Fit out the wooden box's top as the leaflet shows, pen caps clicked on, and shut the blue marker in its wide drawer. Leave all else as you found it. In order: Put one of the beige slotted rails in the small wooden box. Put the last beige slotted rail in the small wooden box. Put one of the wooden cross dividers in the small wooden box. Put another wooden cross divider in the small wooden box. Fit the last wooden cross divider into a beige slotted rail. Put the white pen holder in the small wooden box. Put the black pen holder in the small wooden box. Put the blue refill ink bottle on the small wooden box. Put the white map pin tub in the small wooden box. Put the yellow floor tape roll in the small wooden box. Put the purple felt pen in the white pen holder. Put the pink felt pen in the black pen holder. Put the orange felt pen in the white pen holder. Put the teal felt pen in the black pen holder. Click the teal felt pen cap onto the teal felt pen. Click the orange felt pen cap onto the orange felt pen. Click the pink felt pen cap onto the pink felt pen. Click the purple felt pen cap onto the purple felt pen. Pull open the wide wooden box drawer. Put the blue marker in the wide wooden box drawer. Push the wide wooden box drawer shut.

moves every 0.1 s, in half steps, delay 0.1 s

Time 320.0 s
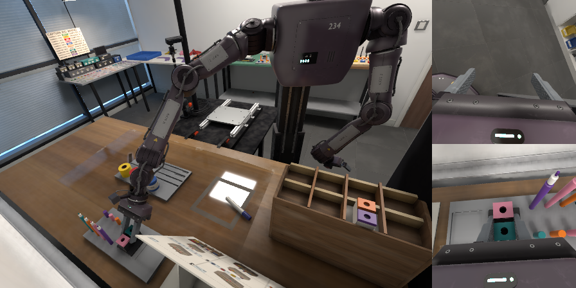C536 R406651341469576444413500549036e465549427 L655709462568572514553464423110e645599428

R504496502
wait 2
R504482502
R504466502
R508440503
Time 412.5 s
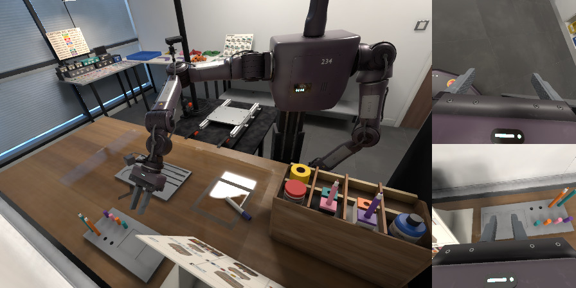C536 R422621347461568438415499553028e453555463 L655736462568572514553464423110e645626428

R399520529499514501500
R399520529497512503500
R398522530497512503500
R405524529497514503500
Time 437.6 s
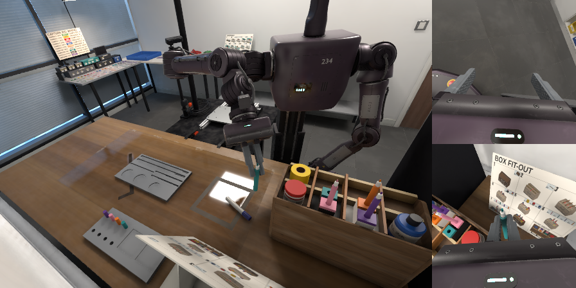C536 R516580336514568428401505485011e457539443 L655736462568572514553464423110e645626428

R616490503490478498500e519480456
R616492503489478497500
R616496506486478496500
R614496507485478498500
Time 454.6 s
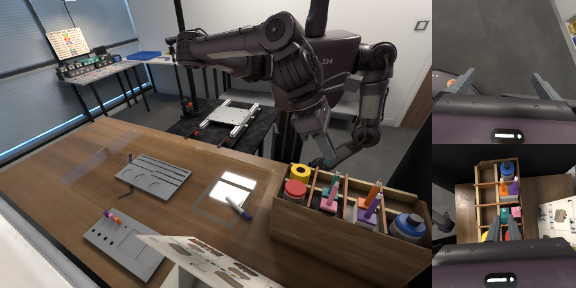C536 R557575343544587475450500413013e477524416 L655736462568572514553464423110e645626428

hold
hold
R500500503
hold
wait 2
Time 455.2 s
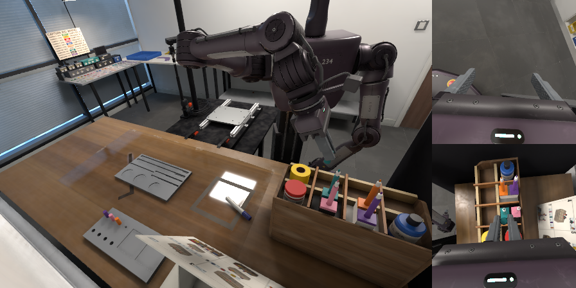C536 R557575343543587475450500413013e477524416 L655736462568572514553464423110e645626428

R506500500
R511500498500498500500
R517502492
R522504491
R523506490
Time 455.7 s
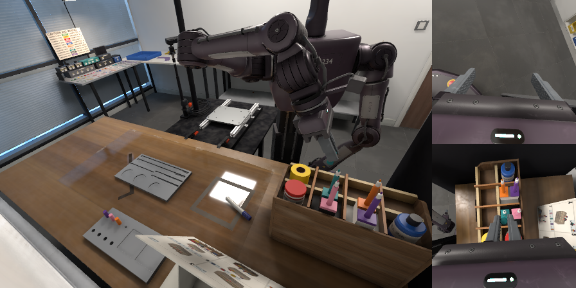C536 R559576342544587476451500413013e478524414 L655736462568572514553464423110e645626428

R522508491
R514508495
R509506498
hold
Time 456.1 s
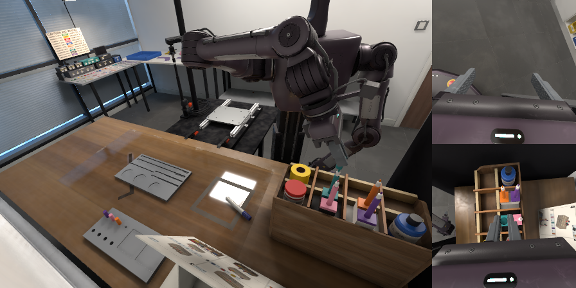C536 R563578339544587476451500413013e481524411 L655736462568572514553464423110e645626428

hold
R501498504
hold
hold
hold
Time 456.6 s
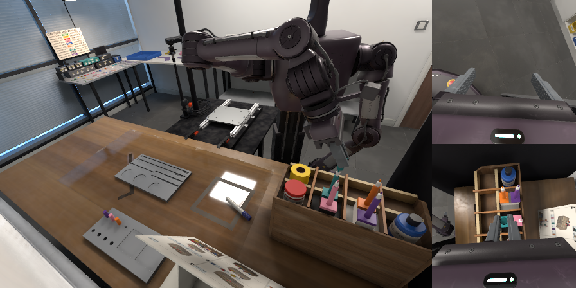C536 R563578339544587476451500413013e481524411 L655736462568572514553464423110e645626428

hold
R500500503
R500504503
R501508501
R501510501
R501510504
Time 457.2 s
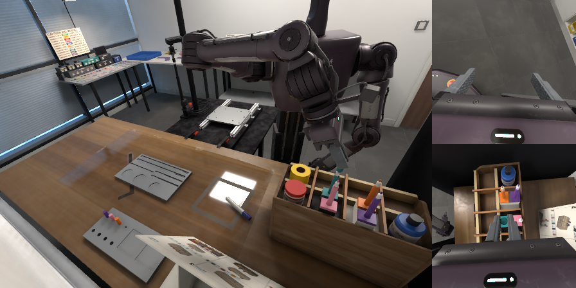C536 R563579339544587476451500413013e481524411 L655736462568572514553464423110e645626428

R501510504
R500510503
R501510501
R501508501
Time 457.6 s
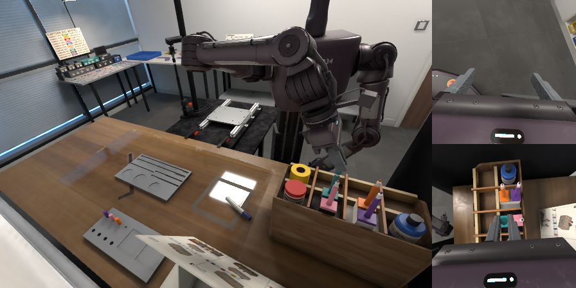C536 R563582339544587476451500413013e481526410 L655736462568572514553464423110e645626428

R501508501
R500508503
R501510504
R501514504
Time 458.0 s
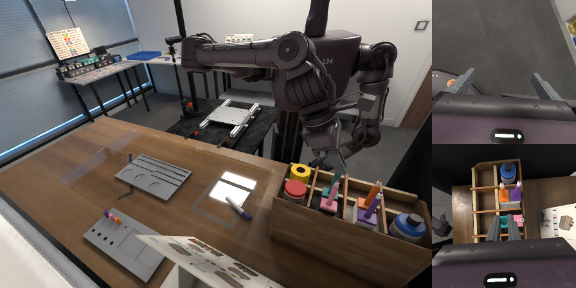C536 R563583339544586475451500413013e481527410 L655736462568572514553464423110e645626428

R500518503
R499522501
R499524501
R499528501503500503500
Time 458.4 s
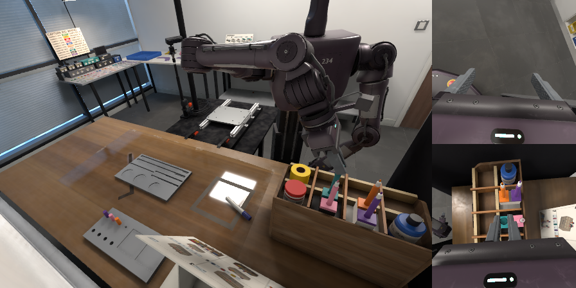C536 R564584339545586475451500413013e480527410 L655736463568572514553464423110e645626428

R501500499500500500500
R500500500501500501500
hold
hold
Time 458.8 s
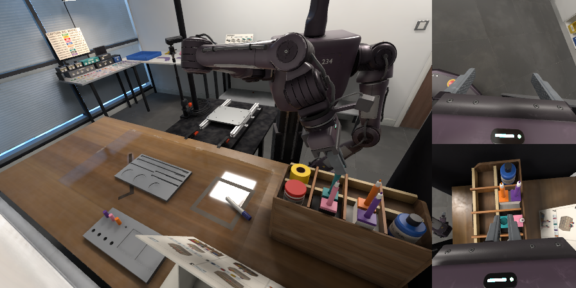C536 R563584339544586476451500413013e480527410 L655736462568572514553464423110e645626428

hold
hold
R500502503500500500511
R501502504501500501500
hold
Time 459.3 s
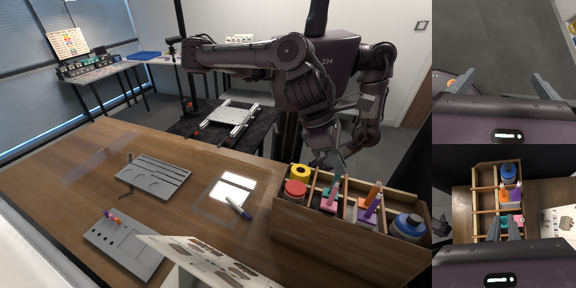C536 R563584339544586475451500413013e480527410 L655736462568572514553464423110e645626428

hold
hold
hold
hold
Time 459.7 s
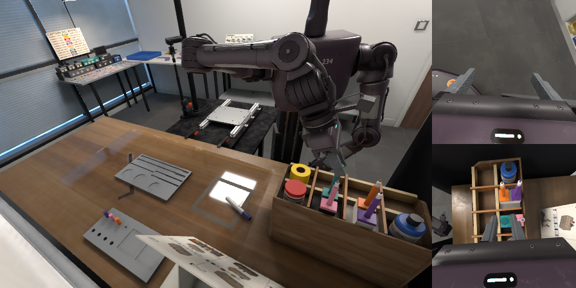C536 R563584339544587476451500413024e481527410 L655736462568572514553464423110e645626428

R497490506
R491478508
R477458513501502501500
R461440519501506501503
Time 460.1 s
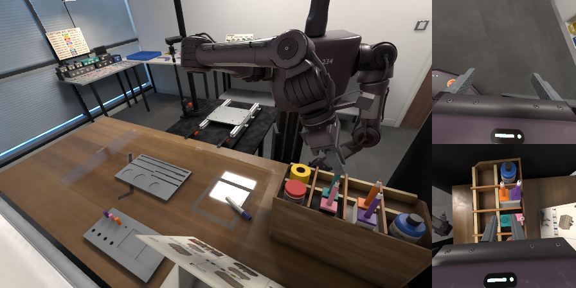C536 R563583339544587476451500413024e480526411 L655736462568572514553464423110e645626428

R437452519503516503500
R410486517508526506500
R396516510510528505500
R395534506508528506500e464516538
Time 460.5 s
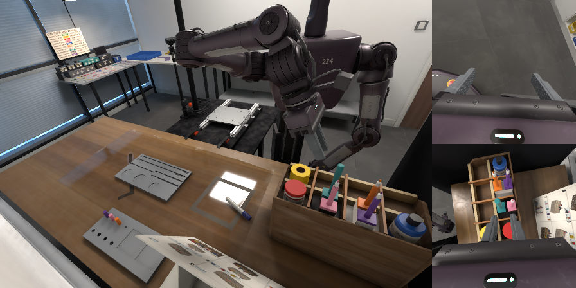C536 R549573343538588474441501419026e475524418 L655736462568572514553464423110e645626428

R398542506505526506500e467518538
R402544508505524506500
R403546509504524504500
R405546511504524504500
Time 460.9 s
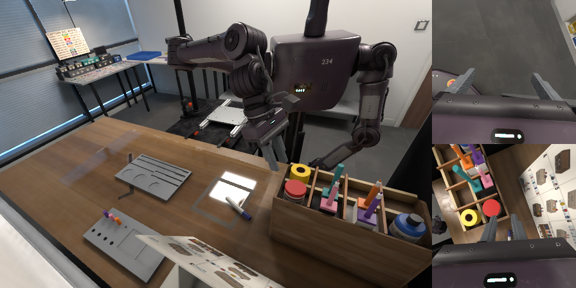C536 R525582344530591471426503433027e466529427 L655736462568572514553464423110e645626428

R403546512504524504500
R403546512503524506500
R403546512501524504500
R403544512501524504500e481522539
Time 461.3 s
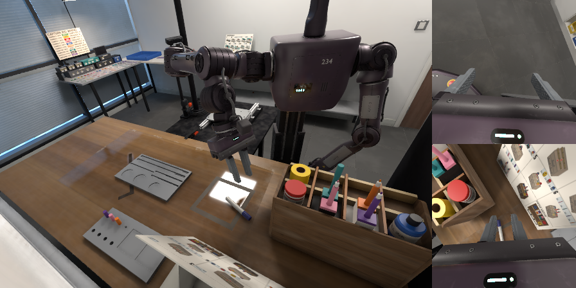C536 R503593346521593469415502447027e460536435 L655736462568572514553464423110e645626428

R403546515501524504500
R406542515500524503500
R404544516500524503500
R403542518500524503500
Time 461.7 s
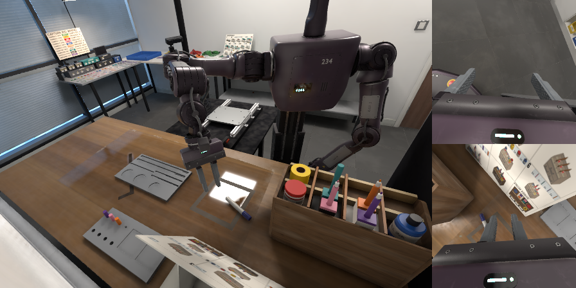C536 R481603349514593467407501464027e456542444 L655736462568572514553464423110e645626428

R403540521498526504500
R403538521498526504500
R403538521498524504500
R403538523497524503500
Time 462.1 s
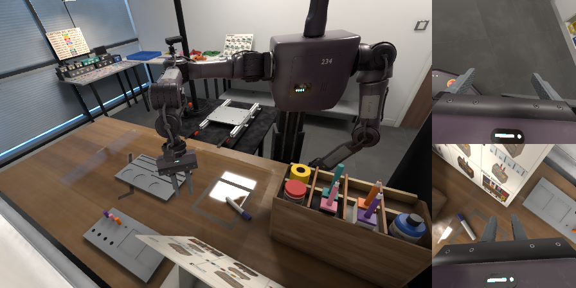C536 R458613352505593464402499483027e454548451 L655736462568572514553464423110e645626428

R401536525497526503500
R401534525497526503500
R404534525494526503500
R402532526494526503500
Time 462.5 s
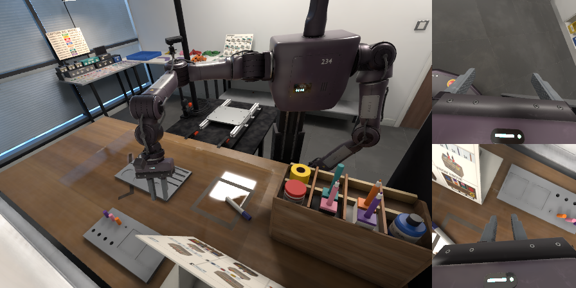C536 R436622357497593463400497502027e453551456 L655736462568572514553464423110e645626428

R402532526494526503500
R402532526494526503500
R402534526491528502500e502500493
R403536523491530502500e501498483
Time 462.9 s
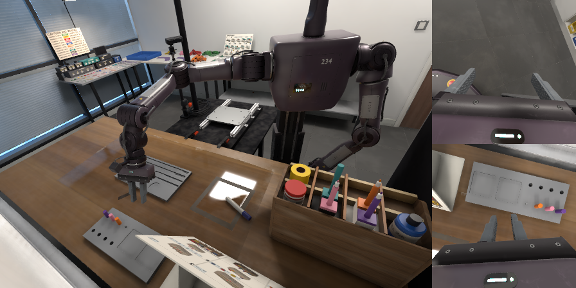C536 R413630363488591460402497522027e453553457 L655736462568572514553464423110e645626428

R410538517491528502500
R422542509489528502500
R449540500490522501500
R475528493493514501500
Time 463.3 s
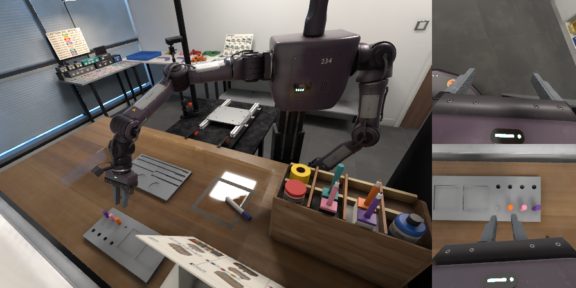C536 R395638366479588458408498540027e454554451 L655736462568572514553464423110e645626428

R493514493
hold
hold
hold
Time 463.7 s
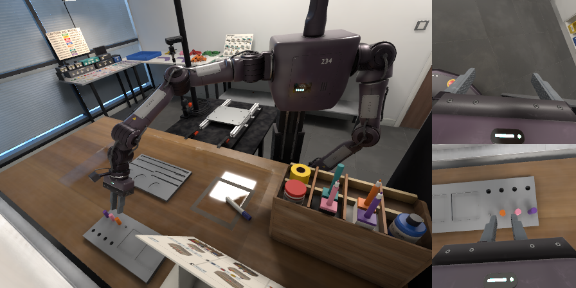C536 R389644365475587457412499548027e454555448 L655736462568572514553464423110e645626428

hold
hold
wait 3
R504502499
R504512496500502500500
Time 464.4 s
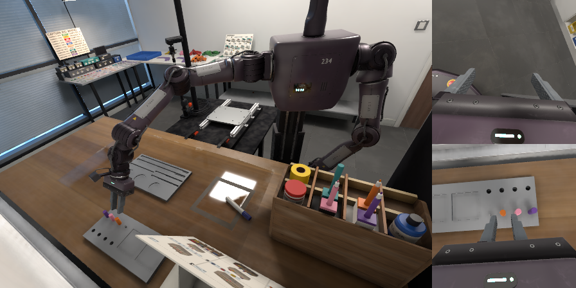C536 R389644365475587457412499548027e454555448 L655736462568572514553464423110e645626428

R499524490
R495532486
R495530486
R496522490
